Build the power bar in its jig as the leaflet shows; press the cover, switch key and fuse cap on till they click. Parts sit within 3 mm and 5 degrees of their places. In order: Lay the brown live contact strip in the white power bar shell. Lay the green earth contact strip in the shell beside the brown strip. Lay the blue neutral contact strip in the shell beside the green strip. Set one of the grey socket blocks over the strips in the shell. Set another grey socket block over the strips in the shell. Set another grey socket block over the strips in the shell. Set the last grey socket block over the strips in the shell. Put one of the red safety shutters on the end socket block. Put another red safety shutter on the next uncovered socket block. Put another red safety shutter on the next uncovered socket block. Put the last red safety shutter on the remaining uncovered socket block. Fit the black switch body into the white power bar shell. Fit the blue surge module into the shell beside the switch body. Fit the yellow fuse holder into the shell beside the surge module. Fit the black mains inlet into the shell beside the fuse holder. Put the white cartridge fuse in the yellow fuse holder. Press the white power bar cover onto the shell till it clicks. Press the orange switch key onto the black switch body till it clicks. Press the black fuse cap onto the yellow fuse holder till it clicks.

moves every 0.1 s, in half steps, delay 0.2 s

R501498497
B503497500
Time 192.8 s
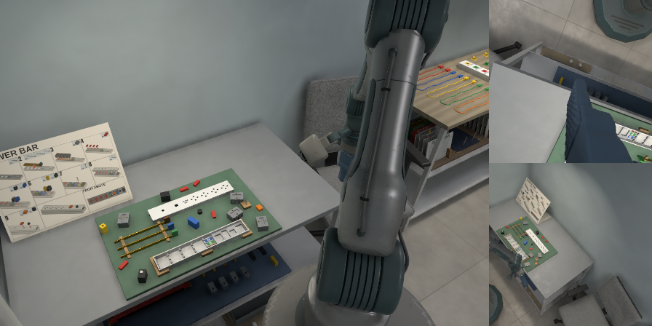C540 R573689454500600500419499441090e560550395

B509488500
B518477500
B527466500
B534458500
B537454500
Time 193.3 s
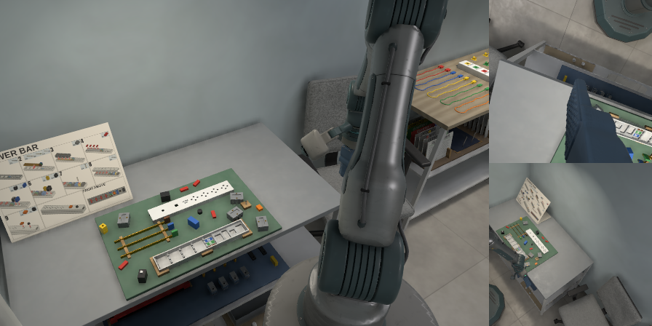C540 R576688462500600500419500441090e562551401

R499498498 B538453500
B536455500
B532460500
B526468500
B517478500
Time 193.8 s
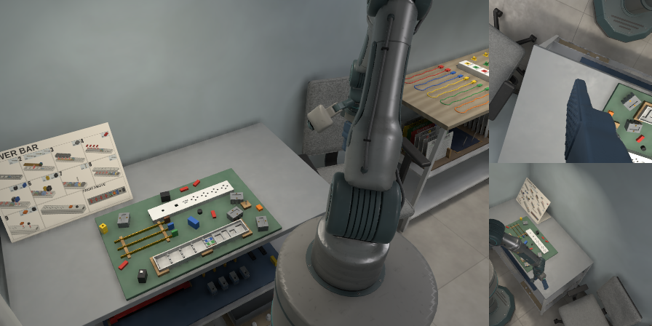C540 R584689492499600499419499441090e570551430

B508490500
hold
hold
hold
R502500503
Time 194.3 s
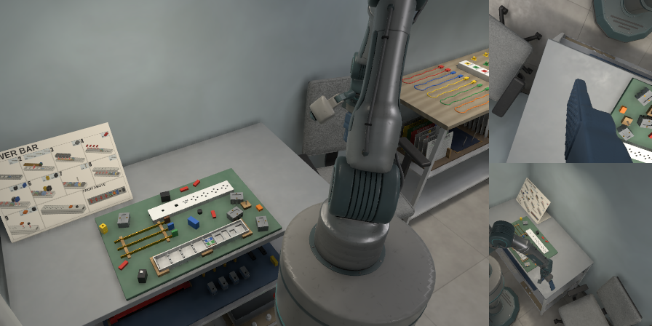C540 R586688501500600499419499441090e573550442

hold
hold
hold
hold
hold
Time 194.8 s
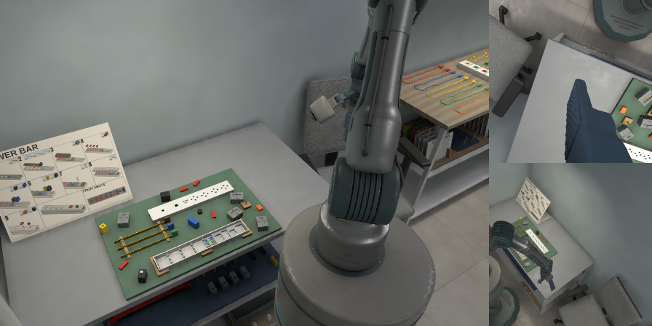C540 R586689501499600499419499441090e573550442

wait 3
R499496496e499506496
Re497510492
Re499512491
Re498512489
Re498514489
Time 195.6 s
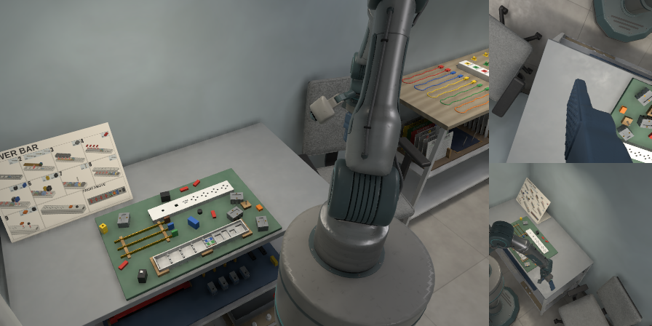C540 R586689501499600499419499441090e573551441

Re497516488
Re497518485
R501496497e496522483
Re495522482
Re495524482
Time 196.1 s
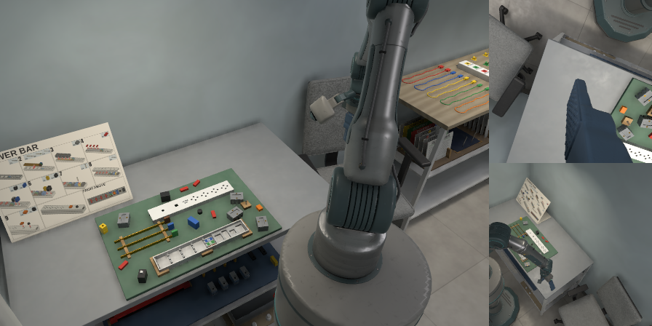C540 R586688501499600500419499441090e572555437

Re495526479
Re494530477
Re494532477
R499496496e494532477
Re495532479
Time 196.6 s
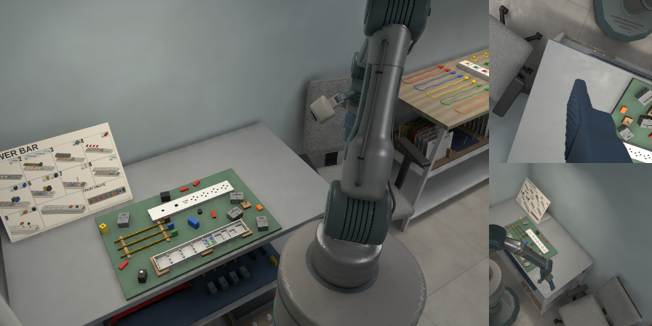C540 R586688501499600500419499441090e571561431

Re494532480
Re495534482
Re495534482
Re495534482
Re496534483
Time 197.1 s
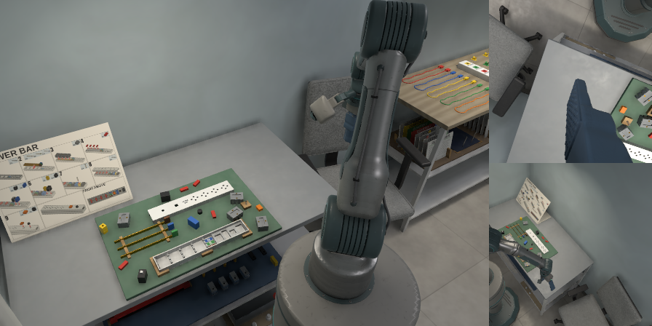C540 R586688501499600500419499441090e569570425

Re496536483
Re496538483
Re496538483
Re497538485
Re495538486
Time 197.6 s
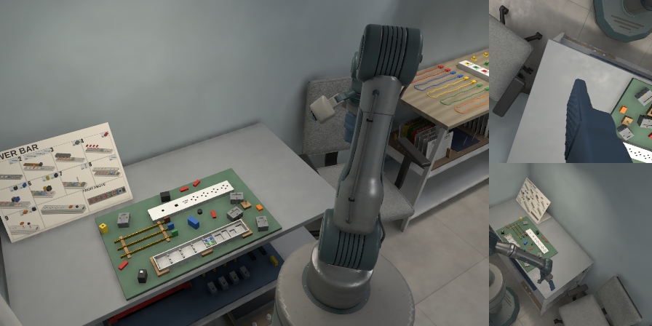C540 R586688501499600500419499441090e568579419

R499498496e495538486
Re497538488
Re498538489
Re498538489
Re498538489
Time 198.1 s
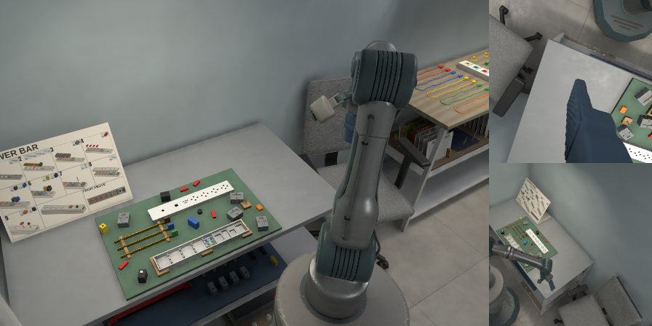C540 R586688501499600500419499441090e567589415

Re497540492
Re497540492
Re498536494
R499498496e499530496
Re499524498
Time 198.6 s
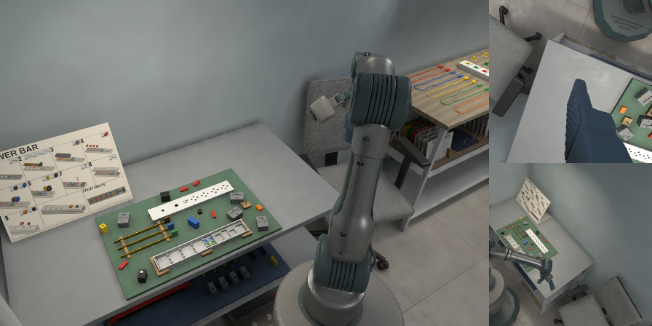C540 R586688501499600500419499441090e566599412

Re499520498
Re500518500
hold
Re500510500
hold
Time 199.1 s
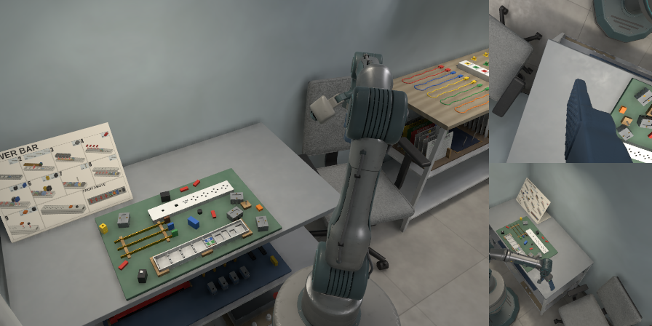C540 R586688501499600500419499441090e566606411

hold
hold
hold
R466508492500502500460
R430516487498502501460
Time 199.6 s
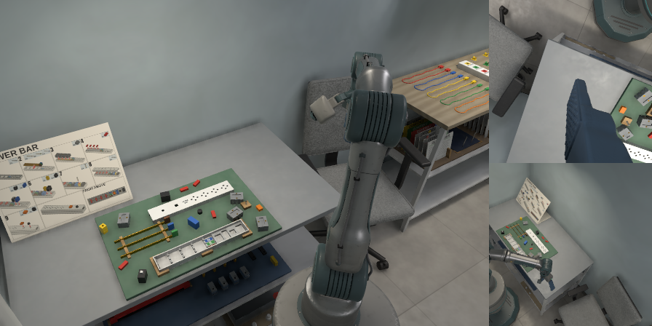C540 R586688501499600500419499441090e566607410

R401520483498502504460
R389522479498502504460
R380524478498502504473
R376526478497502507500
R377528480497502507500
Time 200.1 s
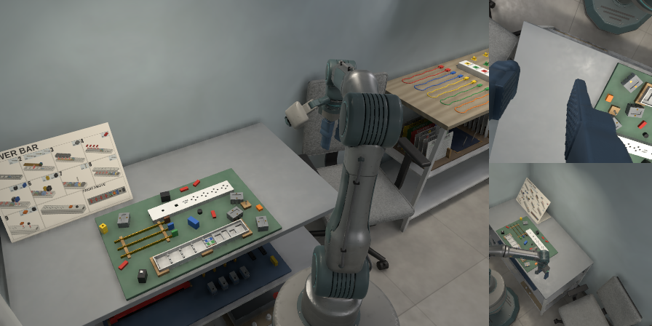C540 R564693498498600498418497443050e562606407

R377528480497502507500
R376530478497502507500
R376530478498502508500
R377530480498502508500
R377530480497502507500
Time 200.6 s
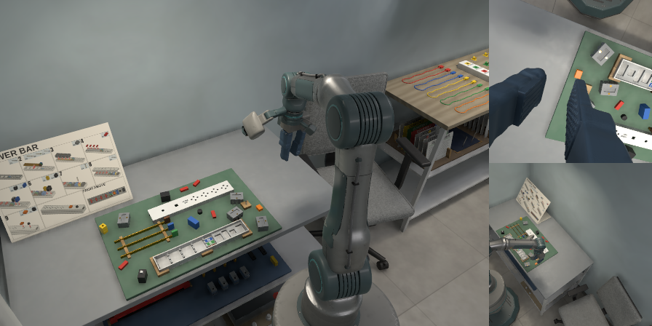C540 R532702492494600495417493445026e557606408

R377534480497502507500
R377534480498502508500
R379534479498502508500
R379536479497502507500
R380538480497502507500
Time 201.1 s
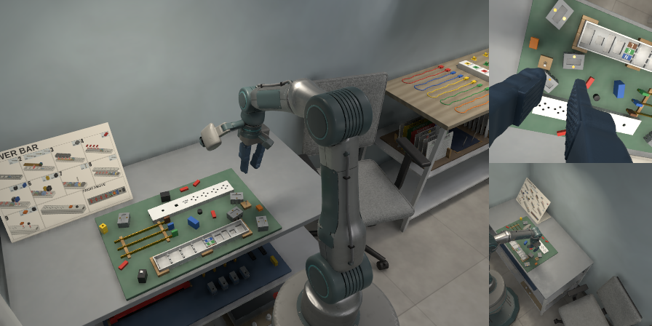C540 R500711487490599493416488446026e549608414

R381540482497502507500
R381542482498502508500
R381546482498502508500
R384550483497502507500
R387554483497502507500
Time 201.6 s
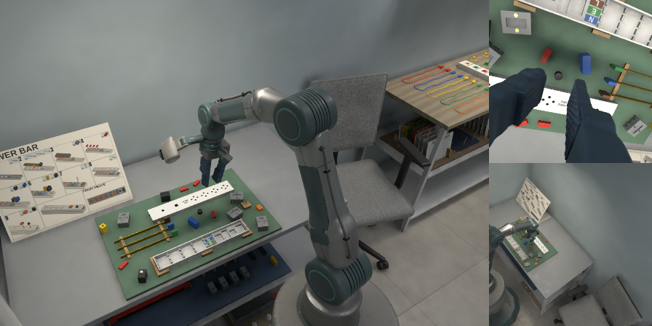C540 R468722482486599491416483448026e534614423

R391560482497502507500
R397566484500502507500
R413576487499502506500
R434580489499502506500
R463574496
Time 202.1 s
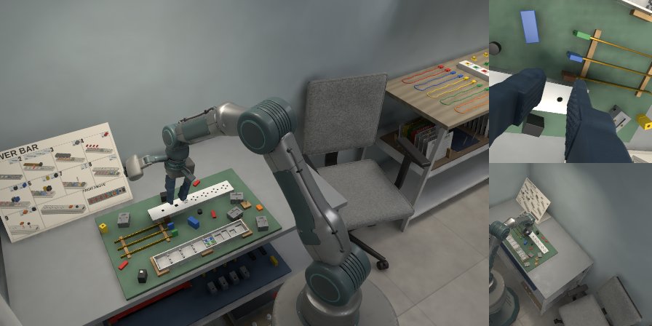C540 R439738477483598489416479450026e515625430

R487558499
R499532503
hold
hold
hold
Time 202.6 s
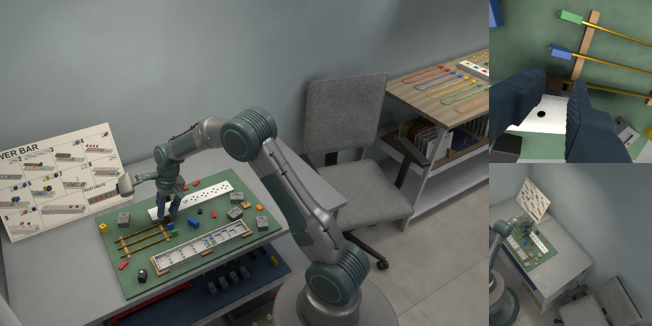C540 R432754476481597488416478451026e505634435

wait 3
R504496499
hold
R504496499
hold
hold
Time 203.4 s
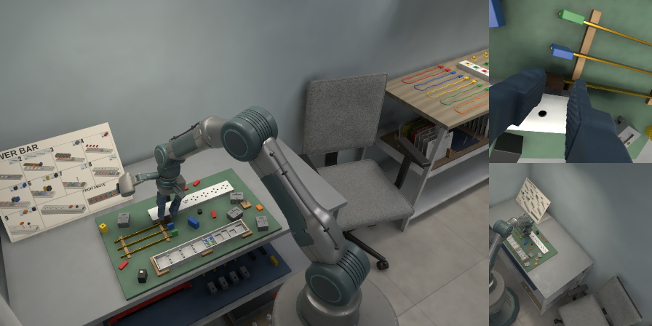C540 R432753476481597489416477451026e505634435

R505500497
R505504494
R505510494
R503514498
R503514501
R503510501
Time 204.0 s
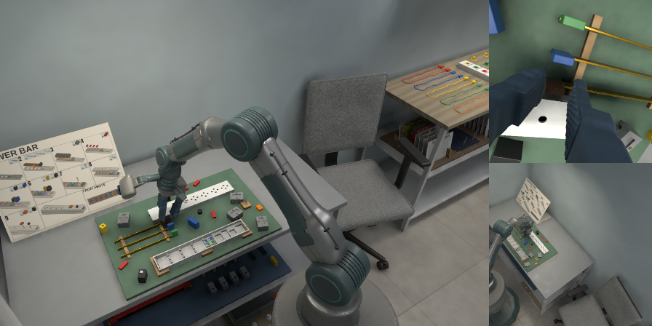C540 R433755475481597489416478451026e505634435

R502510499
R502508499
R502504499
hold
hold
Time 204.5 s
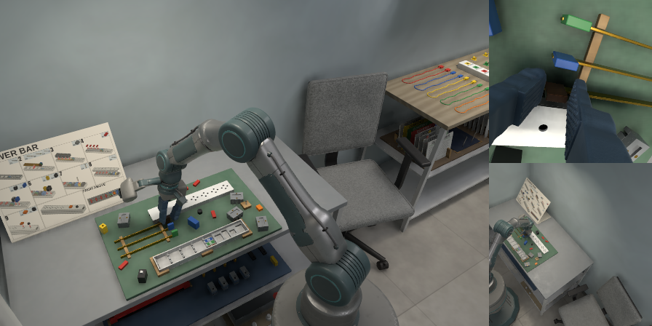C540 R433759475481597489416478451026e504636436

R503498501500498500486
hold
hold
hold
hold
hold
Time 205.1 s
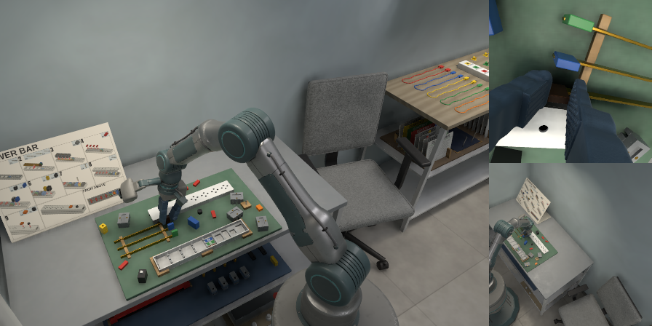C540 R433759475481597488416478450020e504636436

R503492498
R503466498500500500490
R508440494
R536432478498500501500
R568444458
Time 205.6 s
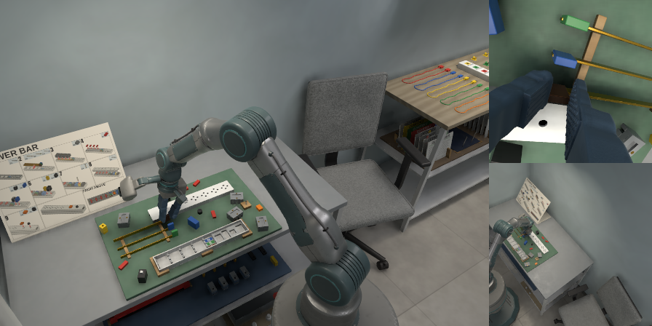C540 R433755475481597488416477450019e505635435

R593466444498500501500
R602486437498500501500
R606498435498500501500
R604500436498500501500
R599504439
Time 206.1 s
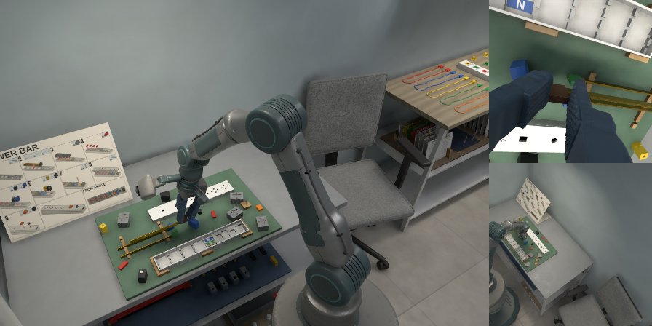C540 R454745462479597488416476451019e520620425

R588510445497500499500
R560526464
R532536480
R512528492
R503508498500500500500
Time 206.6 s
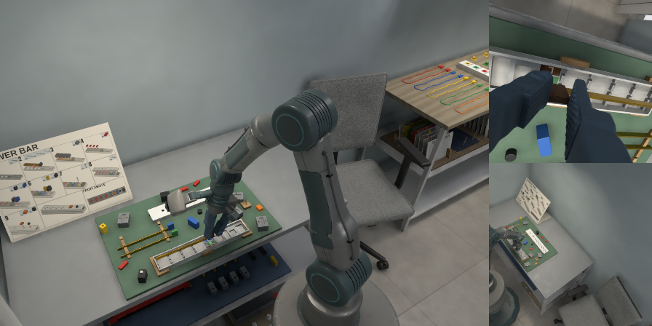C540 R475749450478597487417474451019e533612417

hold
hold
R502498499
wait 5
R501498497
hold
hold
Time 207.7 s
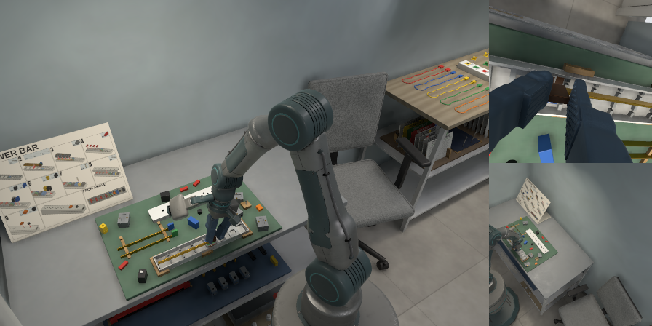C540 R476752449478597487416474451019e531613418

hold
R503506501
R504514502
R503516501
R502512499
R502510499
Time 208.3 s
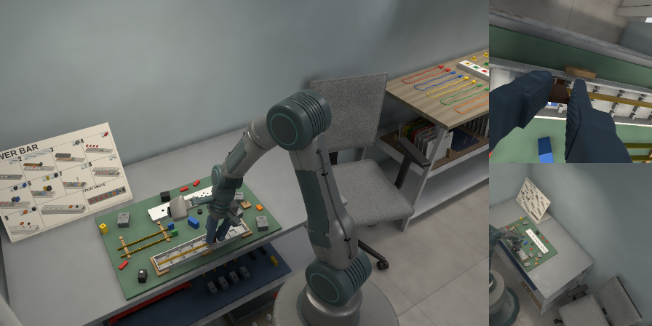C540 R476754449478597486416474452019e530614420

R502510499
R502508499502500499500
R502504499502500496500
hold
R499498498502500499500
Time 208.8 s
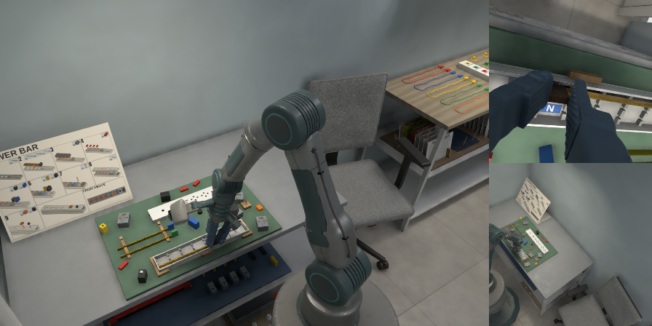C540 R476757449479597487416475451019e528615421

hold
R502496499
hold
hold
hold
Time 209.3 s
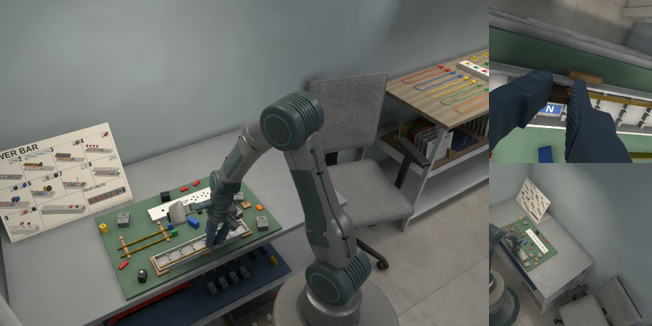C540 R475758449480597488416477451019e527616421

R502498499500500500510
R502498499500500500503
hold
hold
hold
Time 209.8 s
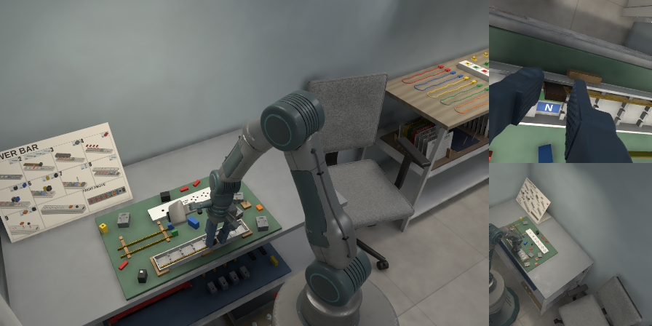C540 R475757449480597488416477451028e528615421

hold
R496486501
R486464505
R464456515
R435470525
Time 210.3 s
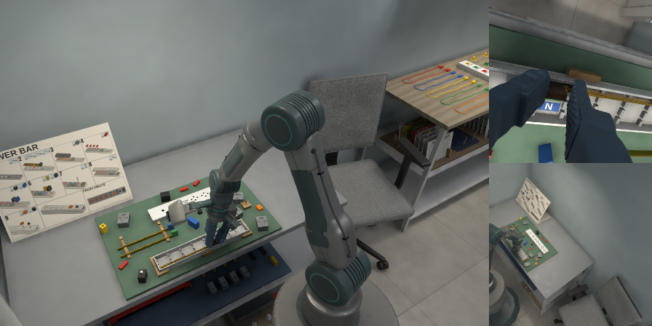C540 R475756450480597488416477451022e528615421

R410486535
R399496540
R403496539
R412498534
R430504526501500502500
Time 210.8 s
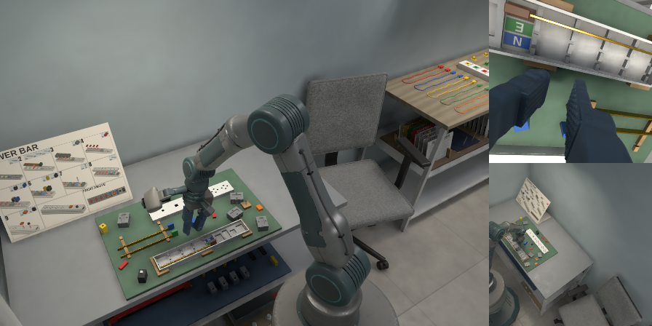C540 R454751458481597488416477451022e521619423

R454518517
R478520510
R493510505
hold
hold
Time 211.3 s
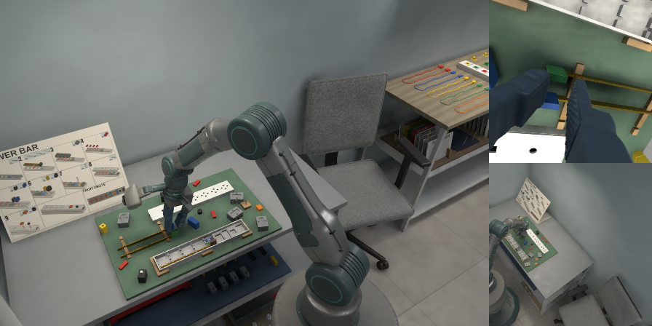C540 R440754463481597488416478451022e510627428

hold
hold
R503498501500500500504
hold
hold
hold
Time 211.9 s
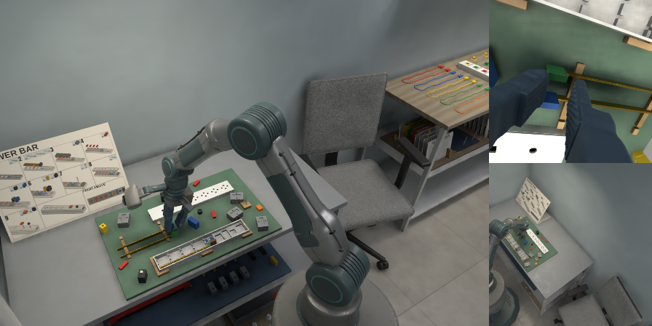C540 R440754463481597488416477451026e510628428

R503498498
R504500499
R504508499
R503522501
R502524499
R502512499
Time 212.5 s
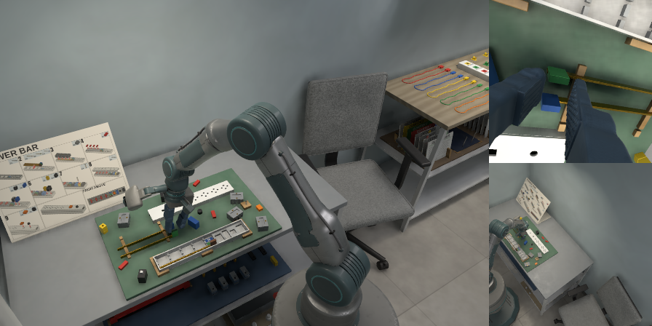C540 R440756463481597488416477451026e509628429

hold
hold
hold
R503498501500500500486
hold
hold
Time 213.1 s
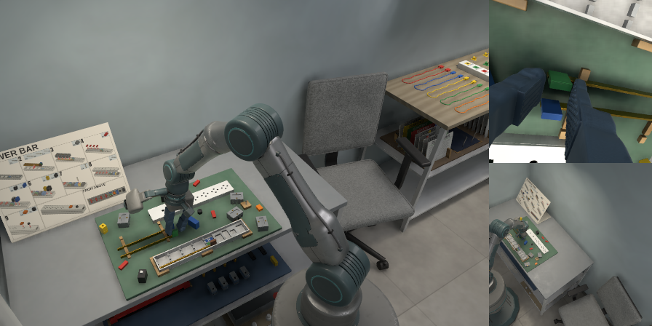C540 R440759463481597488416477451026e508629430

hold
R502492499
R503470498
R511446498500500500490
R538436491
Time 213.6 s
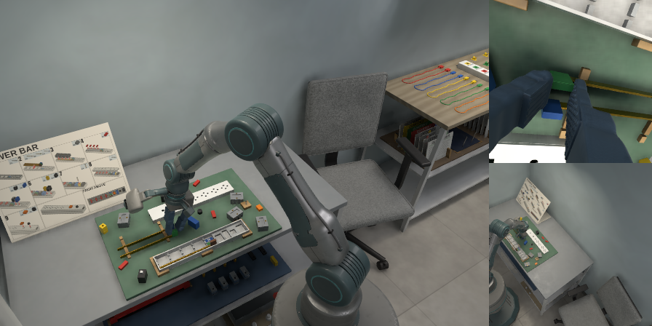C540 R440758463481597488416477451019e508629430

R569444484499500503500
R593466477
R606486474498500501500
R602502476498500501500
R589512478
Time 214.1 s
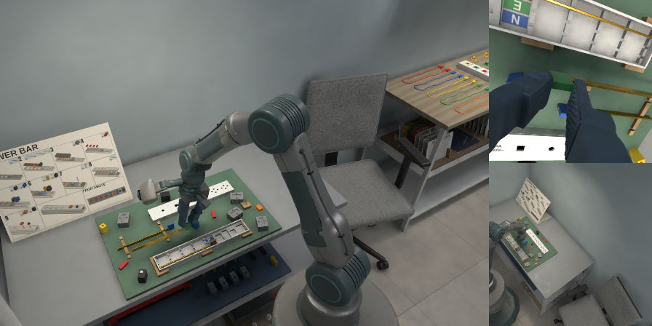C540 R456746460479597488416476451019e521619423

R560526485497500499500
R530534491
R512524497
hold
hold
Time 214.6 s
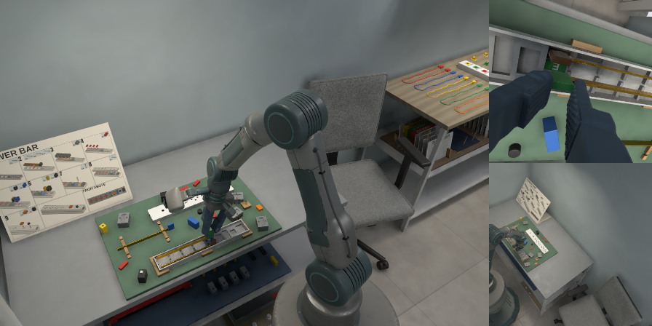C540 R472752456478597486416474452019e529615422

hold
hold
R502506499
R502514499
R502516499
R502514499
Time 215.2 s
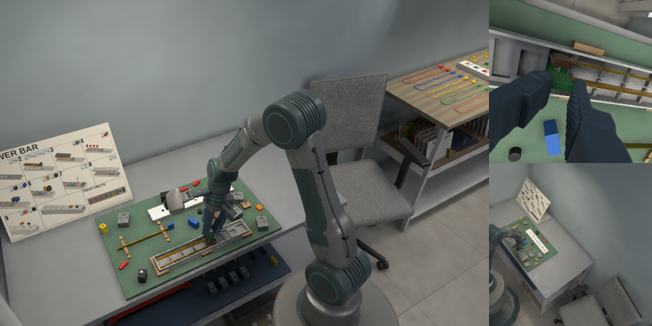C540 R472753456478597487416475452019e528616423

R502512499
R502510499
R502506499502500499500
R500504500
R500500500501500497500
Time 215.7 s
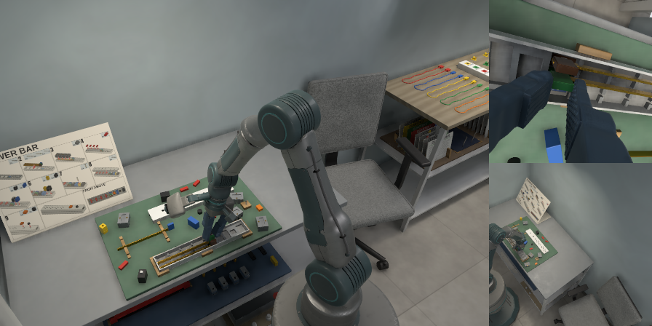C540 R472757456478597487416475452019e526617425

R502498499
hold
R502498499
hold
hold
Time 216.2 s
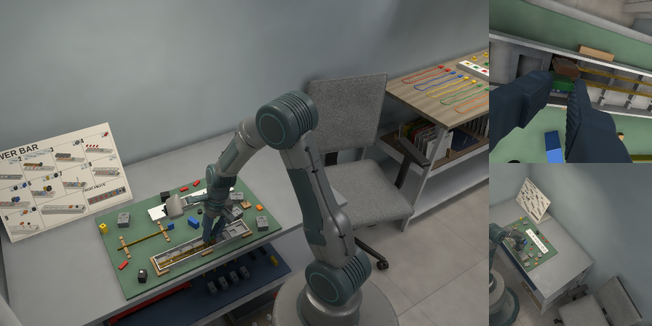C540 R472758456480597487416476451019e525618425

R502498499501500502510
R502498499501500502506
R502498499500500500500
hold
R497484502
R486460505
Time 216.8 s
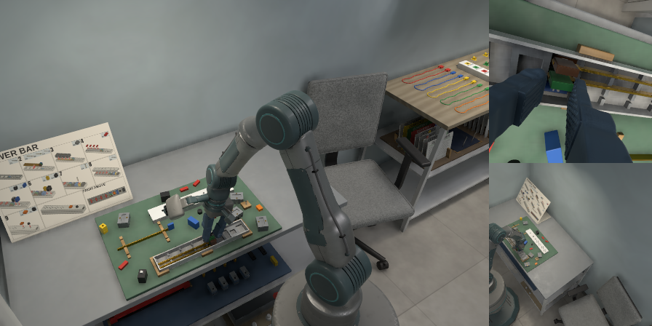C540 R472758456480597487416476451025e525618425

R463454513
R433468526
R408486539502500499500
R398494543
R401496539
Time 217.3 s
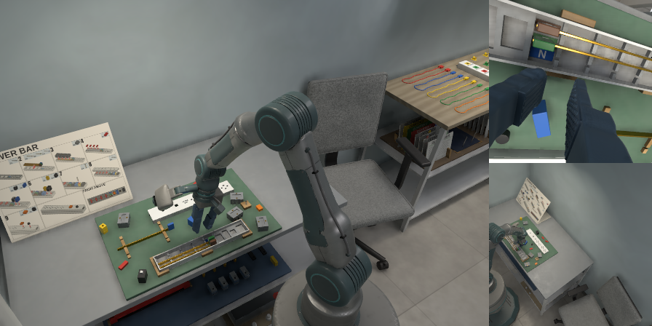C540 R461750460480597488416476451025e524618424

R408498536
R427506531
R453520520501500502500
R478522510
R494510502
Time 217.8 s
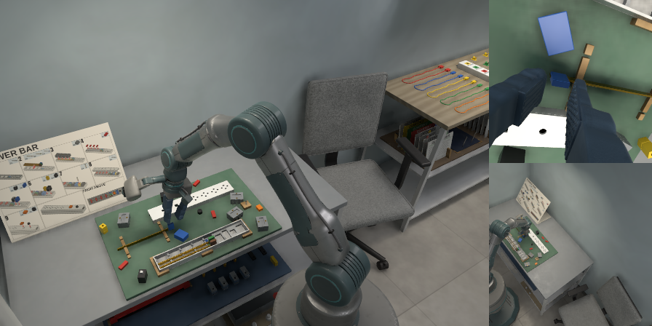C540 R437752470481597488416478451025e510629431

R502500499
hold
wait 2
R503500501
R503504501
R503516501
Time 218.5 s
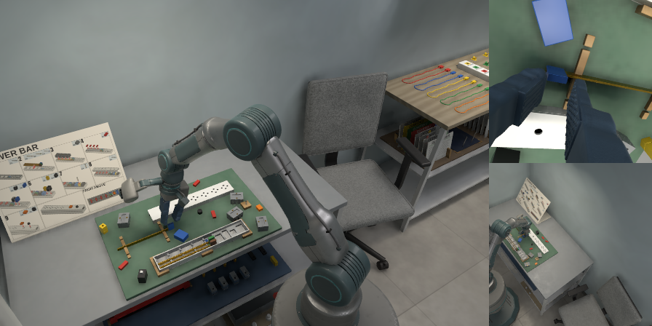C540 R436754470481597488416477451025e507631432

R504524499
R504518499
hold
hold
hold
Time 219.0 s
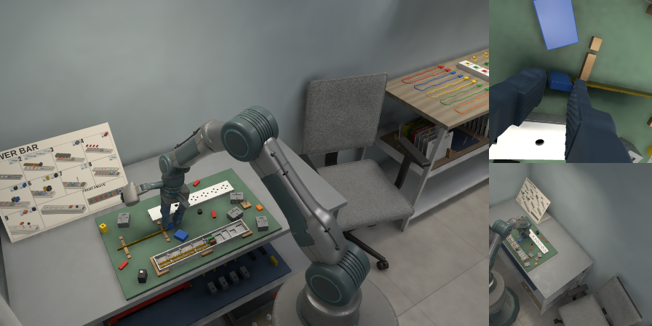C540 R436759471481597488416477451025e506633434

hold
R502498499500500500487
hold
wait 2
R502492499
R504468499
